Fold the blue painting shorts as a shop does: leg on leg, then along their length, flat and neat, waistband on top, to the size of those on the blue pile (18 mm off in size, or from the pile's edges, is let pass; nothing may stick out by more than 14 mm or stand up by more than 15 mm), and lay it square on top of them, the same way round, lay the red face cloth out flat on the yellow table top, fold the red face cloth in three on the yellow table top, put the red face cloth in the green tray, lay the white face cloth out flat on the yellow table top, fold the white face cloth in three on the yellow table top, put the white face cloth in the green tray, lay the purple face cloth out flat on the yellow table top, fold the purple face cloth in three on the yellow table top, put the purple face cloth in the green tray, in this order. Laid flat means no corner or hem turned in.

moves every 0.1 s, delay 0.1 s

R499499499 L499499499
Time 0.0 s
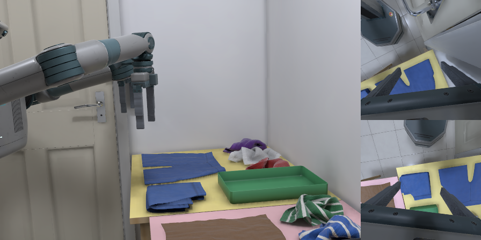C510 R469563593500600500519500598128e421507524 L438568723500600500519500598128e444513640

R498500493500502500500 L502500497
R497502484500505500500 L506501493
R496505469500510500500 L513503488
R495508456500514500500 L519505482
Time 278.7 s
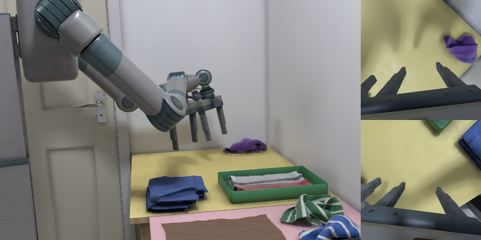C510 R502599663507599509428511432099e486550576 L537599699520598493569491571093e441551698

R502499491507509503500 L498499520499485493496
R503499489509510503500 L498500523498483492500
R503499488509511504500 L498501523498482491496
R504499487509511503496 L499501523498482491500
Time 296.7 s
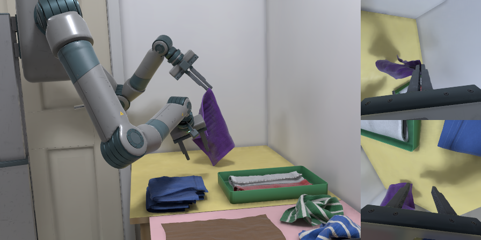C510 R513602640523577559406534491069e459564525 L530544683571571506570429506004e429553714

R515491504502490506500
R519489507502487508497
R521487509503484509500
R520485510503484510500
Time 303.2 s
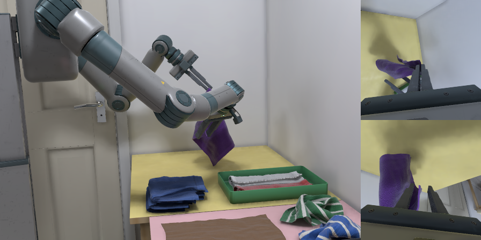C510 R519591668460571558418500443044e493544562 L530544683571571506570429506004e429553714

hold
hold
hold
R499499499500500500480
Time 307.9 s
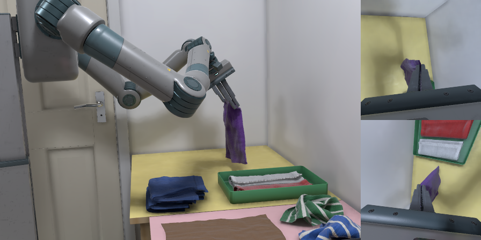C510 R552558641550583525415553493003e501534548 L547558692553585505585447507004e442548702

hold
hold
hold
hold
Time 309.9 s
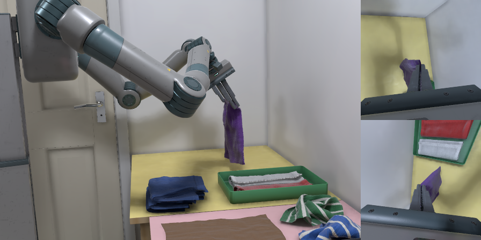C510 R552558641550583525415553493003e501534548 L547558692553585505585447507004e442548702

hold
hold
hold
hold
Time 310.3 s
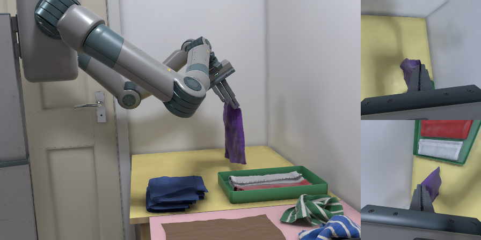C510 R552558641550583525415553493003e501534548 L547558692553585505585447507004e442548702

hold
hold
hold
hold
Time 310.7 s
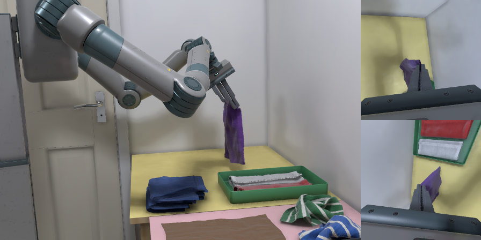C510 R552558641550583525415553493003e501534548 L547558692553585505585447507004e442548702

hold
hold
hold
R498503500 L498503502
R496508500 L496508503
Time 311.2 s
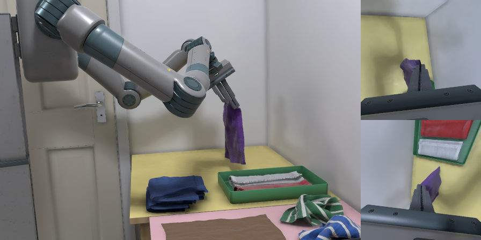C510 R552558641550583525415553493003e501534548 L547558692553585505585447507004e442548702

R494516499 L493515505
R491520499499500499500 L490520506
R489521499 L488522505
R486521499 L486521502
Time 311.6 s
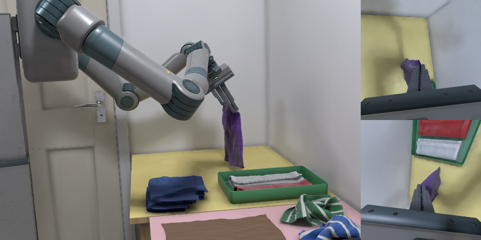C510 R550563641550583524415553493003e499537547 L546562694553585505585447507004e439550703

R484520498499501500500 L483520500
R482519497 L481519499
R479518497499501500500 L479518498
R477517497 L477518498e478515497
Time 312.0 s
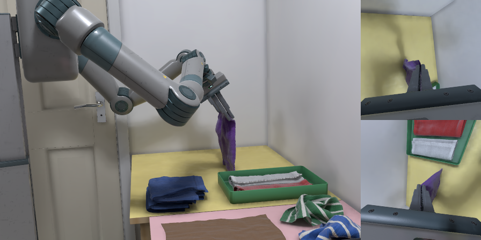C510 R545570641550583523416553493003e496541546 L541570694553585505584447507004e432555704

R476517497498501500500 L476517498
R476517497 L476517498500500500500
R476517497 L477517498
R477518497 L478518498
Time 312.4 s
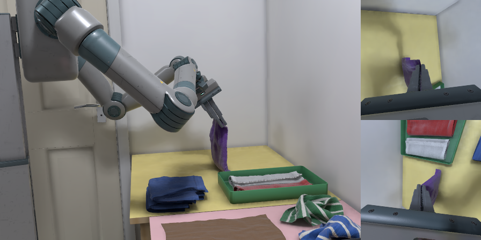C510 R538576640550584522415553493003e492545546 L533576693553585505584447507004e424560704

R479518497499501500500 L478518498
R479518497 L478518498
R479518497 L479518498
R479517497499500499500 L479518498
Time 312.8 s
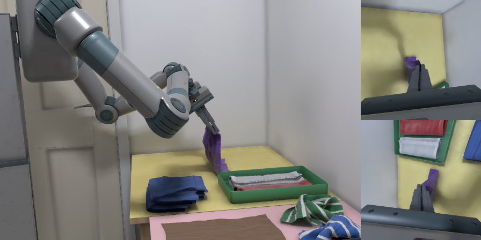C510 R531582640551584520415553493003e488549545 L526582693553585504584447507004e416564704

R482514497 L482515499
R486511498 L486512499
R491507499499501500500 L491507499
R496503499
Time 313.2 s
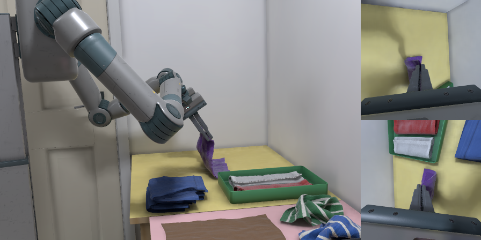C510 R525588639551584520416553492003e484552544 L520588692553585504584447507004e409567704

hold
R499499499500500500500
hold
hold
hold
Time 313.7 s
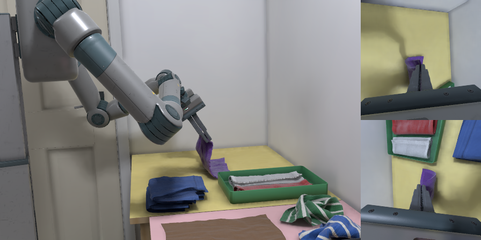C510 R524589639551584519415553492003e483553544 L519589692553585504584447507004e408568704

R496502499 L496502500
R492506499 L492506499
R486511499 L487511499500500499500e485507496
R482514499499501499500 L482515498
R479516498 L480517497
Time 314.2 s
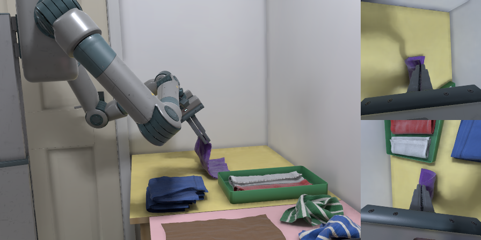C510 R522591639551584519415553492003e482554544 L517591692553585504584447507004e405569704

R478518498499501499500 L479518497
R478518497499501499500 L479518497
R479518498 L478518497
R478518497499501499500 L478518497500500499500
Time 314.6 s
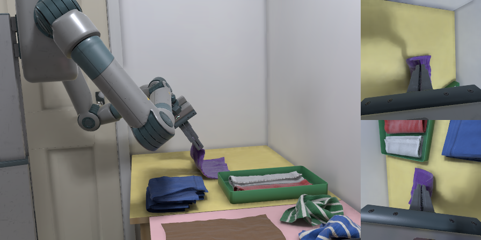C510 R515597639552584517416554493003e478558544 L511597691554584504584446507004e397571703

R479518498 L478518497
R478518497499501499500 L478519497
R478518498499501499500 L478519497501500499500
R478518498 L479518497
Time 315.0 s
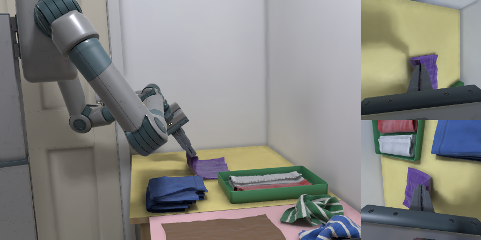C510 R508603638553583516416554493003e472561544 L504603691554584504584446507004e387573703

R478518497499500499500 L479518497
R479518497499501499500 L478518497e474502494
R478518497 L478518497500500499500e474502494
R478518497499501499500 L478517498
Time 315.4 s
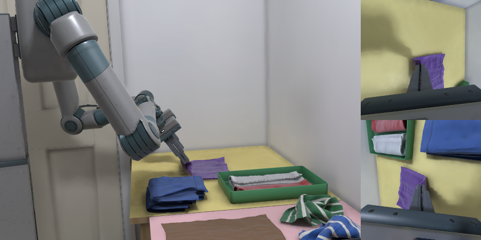C510 R501610638554583514417555493003e467564544 L496610690555583505583445507004e378574702

R478518497499501499500 L478517498
R478517497499501498500 L478517497
R477516497 L477516497500500499500
R476515497499500498500 L476516497
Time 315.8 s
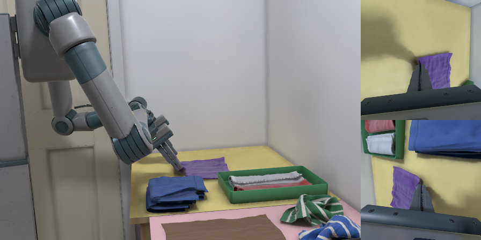C510 R494616637555583512417556493003e462567544 L489616689556583505583444507004e369574701

R477514497 L476514497500500498500
R480511497499501499500 L480511497
R484509498499501499500 L484508497
R490505499 L490505498
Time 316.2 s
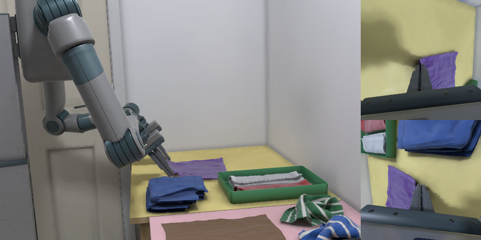C510 R486621636556582511418557493003e456570544 L482621689557582505582443507004e360574701

R495502499
hold
hold
hold
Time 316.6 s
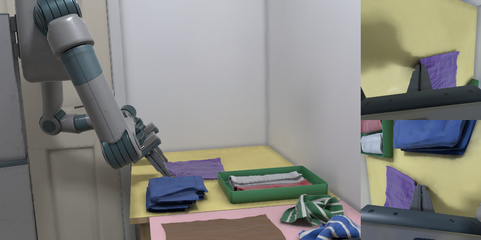C510 R484622636557582510418557493003e454571545 L479623688557582505582443507004e357573701

R499498499498502500510 L499498500500500500508
R499497499496503499517 L499497500501500500516
R498496500496503499500 L499496500
R498496500497502499506 L498495499500500500522
R496495499 L496495499
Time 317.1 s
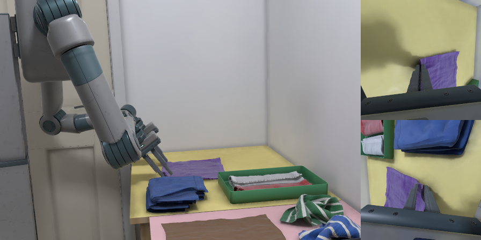C510 R484622636557582506419558493020e454571547 L479622689557582505582443507004e357573701

R493494499500500500506 L493494498500500500524
R490493498 L490493498
R488492498500500500508 L488491498500500500508
R486488498 L486488498e488498498
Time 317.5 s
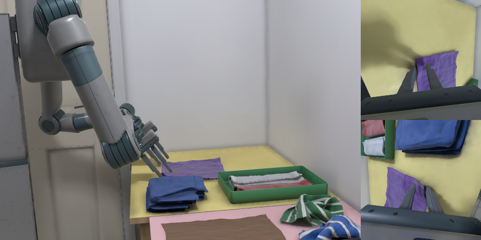C510 R482620636557582505419558493032e453572548 L477620688557582505582443507032e356573701

R487484498500500501514 L488485498500500500514e492499498
R501479499499500505500 L503479499500500504500
R518475500499500510514 L521474502499500509514
R532473502498500513500e532487508 L536472503499500513500
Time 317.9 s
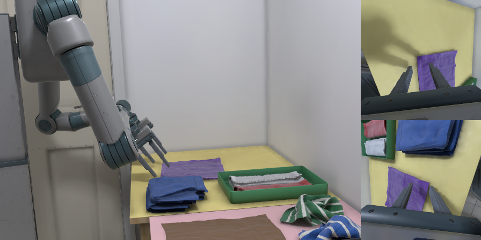C510 R478616636556583505418556493054e452572549 L474616688556583505582444507054e354573701

R538475502498500514514 L542475504499500515514
R538477502498500515500 L542477503499500515500
R537479502499500515514 L541479504498500515514
R536483502499500515500 L540482503498500515500
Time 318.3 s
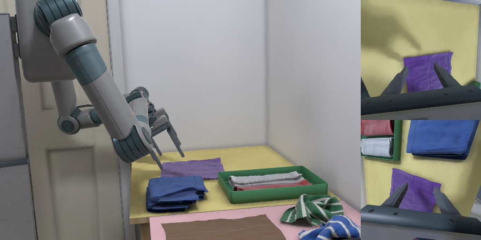C510 R490608636542591503410542492082e463567552 L487608689543590504590457508082e379574703

R536486502499500514514 L540485504498500515514e578484497
R537490502499500514500 L541489503498500515500
R535493502499500513500 L539492503499500514500
R525496501499500510500 L527494502499500510500
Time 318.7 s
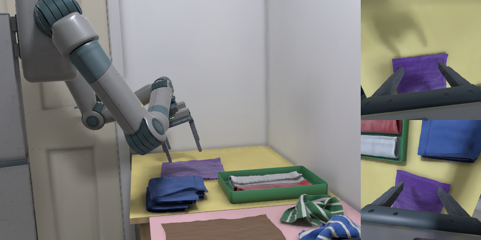C510 R503603637526597502404526491110e472562555 L501603690526597502596474508110e406569703

L513496501
hold
L499498500
hold
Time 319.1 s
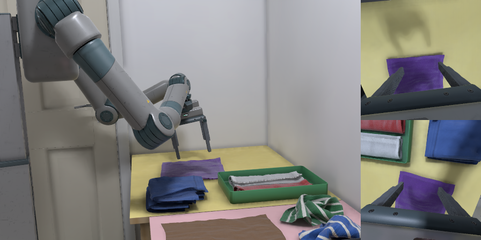C510 R509602637517599502402517491110e477559557 L508602691517599501598483508110e418565702

hold
hold
hold
R500500499 L500500500
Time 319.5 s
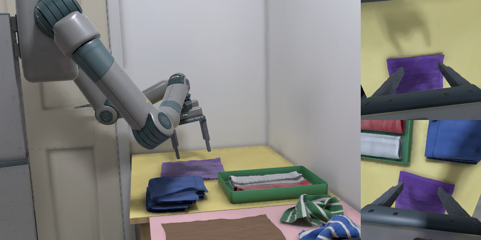C510 R509602637517599502402517491110e477559557 L508602691517599501598483508110e418565702

hold
hold
hold
hold
hold
